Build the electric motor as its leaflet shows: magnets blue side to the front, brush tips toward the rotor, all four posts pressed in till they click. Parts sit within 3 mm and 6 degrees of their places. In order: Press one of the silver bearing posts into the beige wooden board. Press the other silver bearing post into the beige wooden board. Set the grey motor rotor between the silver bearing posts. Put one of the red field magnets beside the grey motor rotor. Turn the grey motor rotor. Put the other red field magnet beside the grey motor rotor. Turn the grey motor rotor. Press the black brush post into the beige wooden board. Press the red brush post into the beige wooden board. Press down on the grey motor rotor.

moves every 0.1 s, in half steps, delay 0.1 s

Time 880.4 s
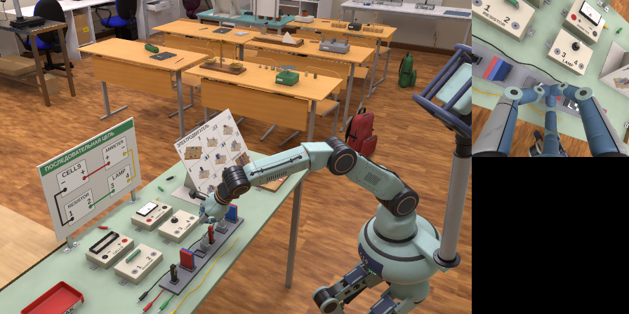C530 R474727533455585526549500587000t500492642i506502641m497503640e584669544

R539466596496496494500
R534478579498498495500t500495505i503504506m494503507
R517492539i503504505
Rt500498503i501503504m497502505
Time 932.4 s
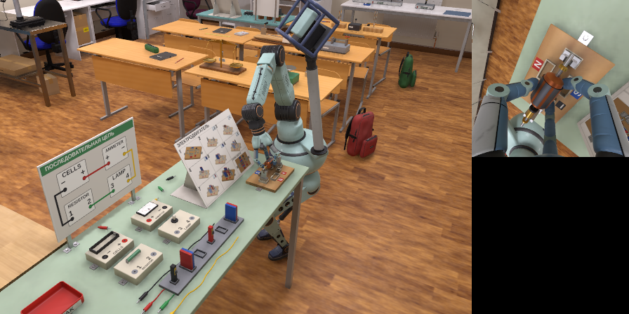C530 R538742651531594485418535546041t500471645i524514645m475513645e543643735

R502508501
R502508501
R500508500
R498508499
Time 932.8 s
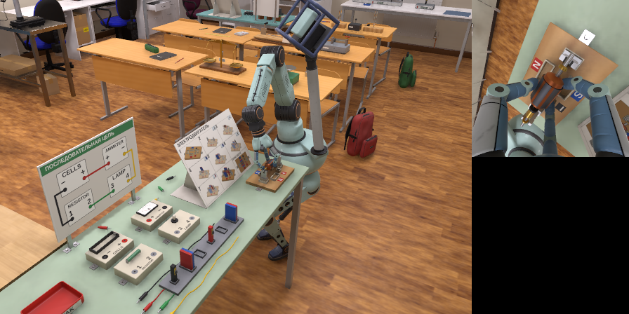C530 R539744651531594485418535546041t500471645i524514645m475513645e543643734

R498508499t500525488i476481485
R500508500
R500508500
R502508501
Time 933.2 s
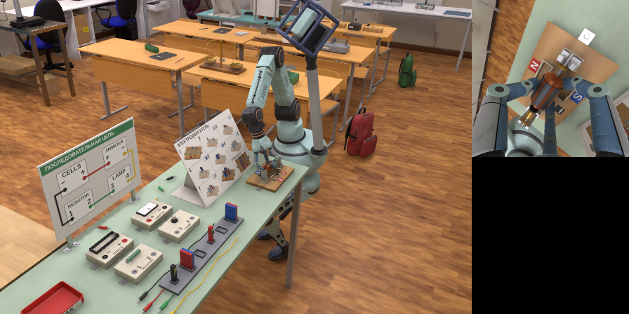C530 R538746651531594485418535546041t500471645i524514645m475513645e543644733

R502504501
hold
hold
R500498500
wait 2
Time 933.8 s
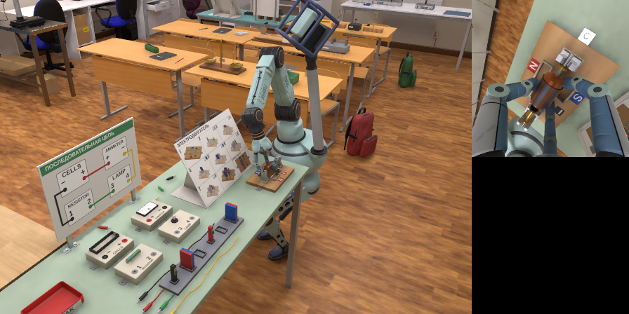C530 R538747651531594484418535546041t500471645i524513645m475514645e542644733

hold
R500498500
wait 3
R500500500t500518493i482486491m518486490
Rt500505498i495496498m506495498
Rt500499500i501501500m499501500
Rt500497500i503502500m497502500
Rt500497500
hold
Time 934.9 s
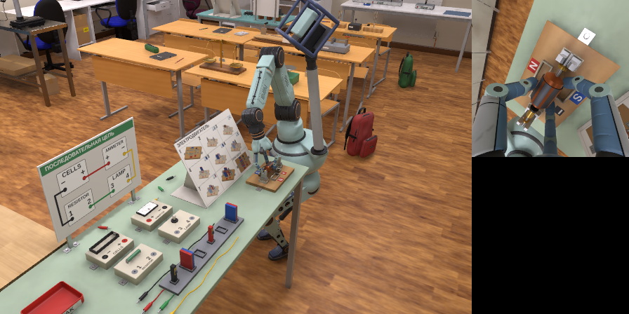C530 R538747651531594484418535546046t500468645i526515645m473515645e542644733

Rt500499500m499500500
Ri503501501m498501501
Rt500499501i503502501m497502501
Rt500498501i503502501
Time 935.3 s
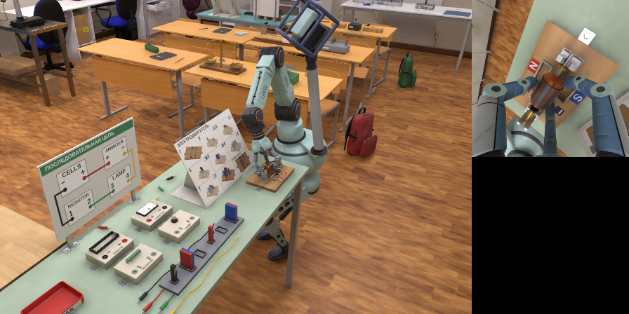C530 R538747651531594485418535546049t500466645i528516646m472516645e542644733

hold
hold
Rt500499500
hold
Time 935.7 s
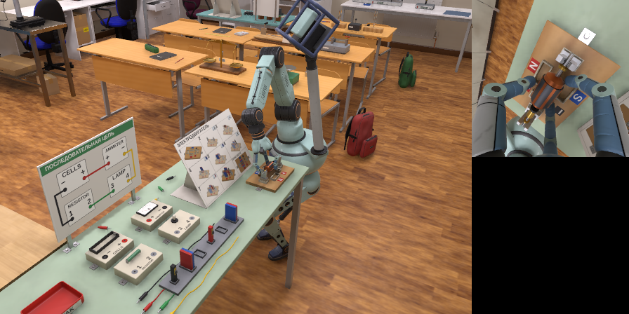C530 R538747651531594485418535546054t500465646i531517646m469517646e542644733

R499496502
R497488503
R492472505
R486456508t500503500i497499500m502499500
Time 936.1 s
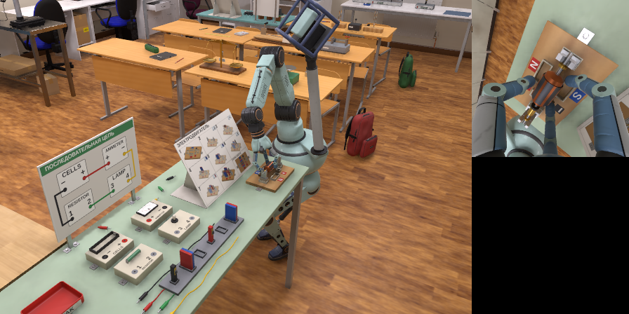C530 R538745652531594485418535546055t500464646i531517646m469517646e543644733

R482454513t500504500i496498500m504498500
R483458517502502501500t500504500i496498500
R484464526502504501500t500504500i497498500m504498500
R483466534502508501500t500505499i494496498m506497499
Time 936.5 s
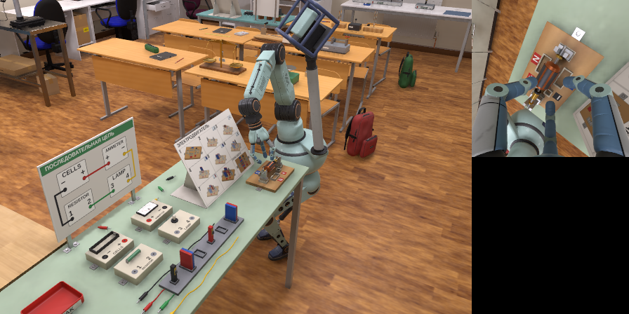C530 R534735655531594485418534547047t500468646i527516646m473516646e544642738

R481472540501508503500t500502500i499499500m501499500
R483476540503508503500t500505499i493496498m507496498
R482476542504510501500t500499501i501501501m499501501
R482474542504510501500m498501501
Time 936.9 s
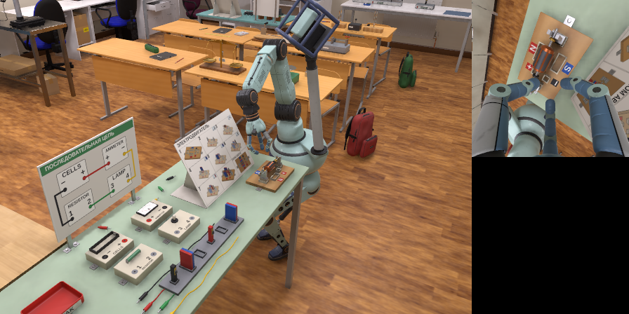C530 R530729664528595484421533552036t500473646i522513645m478513645e546638746

R483478539503508503500
R487480536501506503500
R489484530501506503500i501501500
R491488524502506501500
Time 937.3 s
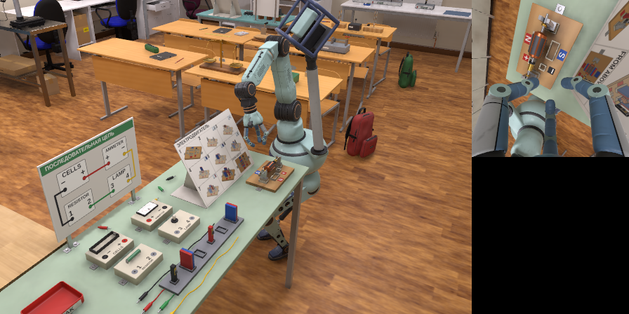C530 R527724672526595483424531557042t500471647i525514646m475514646e550636754

R492492514502504501500
R495494509
hold
R499500502
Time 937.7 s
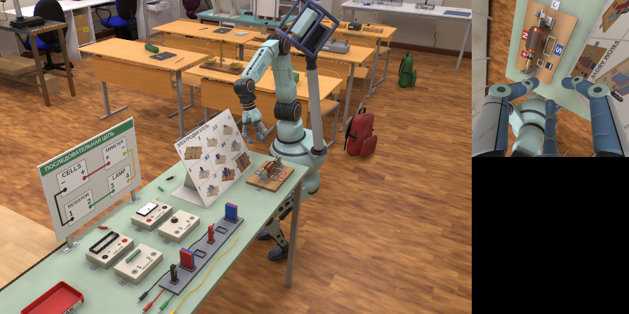C530 R525723675525595483425530559042t500471647i525515646m475514646e551635757

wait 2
B498500499
B492501494
B482503485
B471504475
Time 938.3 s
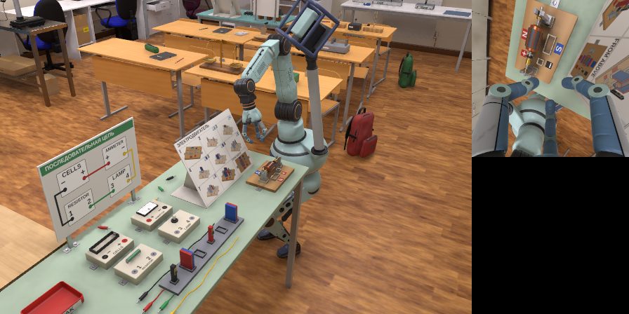C530 R526723676525595483426530560042t500471647i525515646m475514646e552635758

B461506467
B452507461
B445509455
B439510450
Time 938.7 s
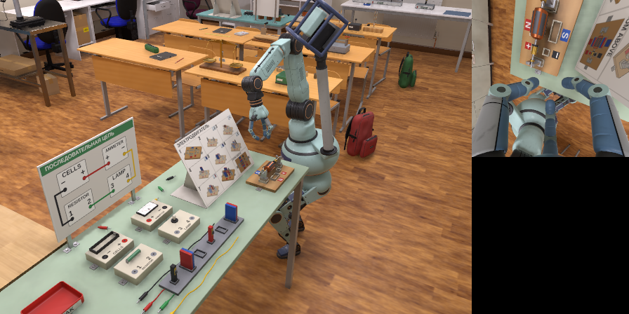C530 R535723685523595480433530568042t500471647i525515646m475514646e567635762

B436511447
B434512445
B434512445
B436511446
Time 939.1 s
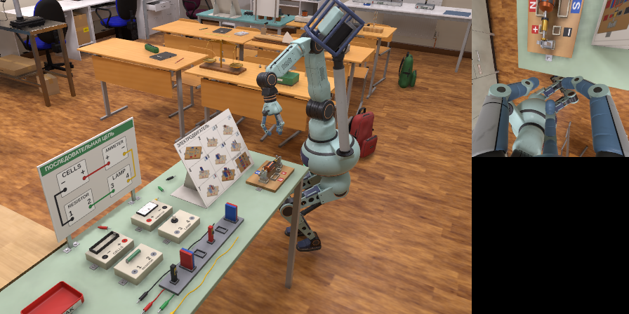C530 R550723696520595477445530577042t500471647i525515646m475514646e594635767

B440510450
B444509453
B451508459
B459507465
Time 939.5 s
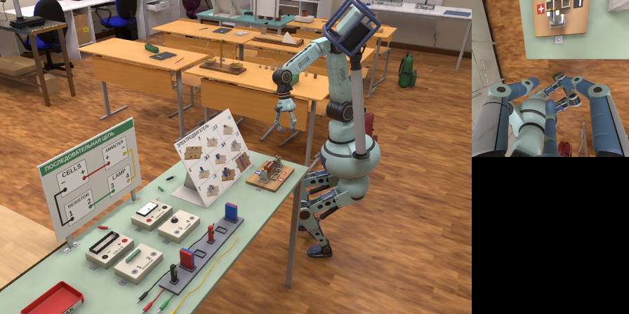C530 R566723704516595474457530585042t500471647i525515646m475514646e621635768

B468505473
B478503482
B489501491
B497501497
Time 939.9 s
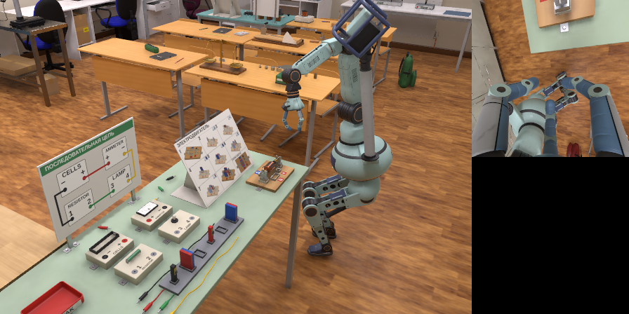C530 R575723706514595473463530588042t500471647i525515646m475514646e636635766

B499503499
B497506498
B495510496
B493513495
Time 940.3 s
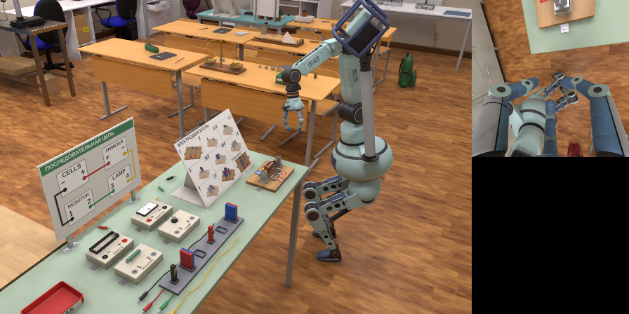C530 R574723705514595473463530588042t500471647i525515646m475514646e637635765

B491516493
B489519492
B488522491
B487524490
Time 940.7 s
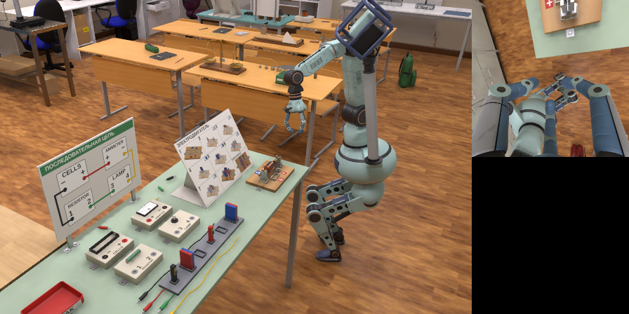C530 R576723699513595473465530589042t500471647i525515646m475514646e640635758

B486526489
B485529488
B484531487
B483533486
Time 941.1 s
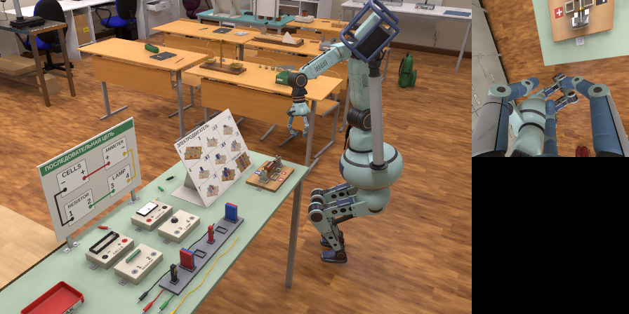C530 R579723689512595472468530590042t500471647i525515646m475514646e644635746

B482535485
B481536485
B480537485
B480539484
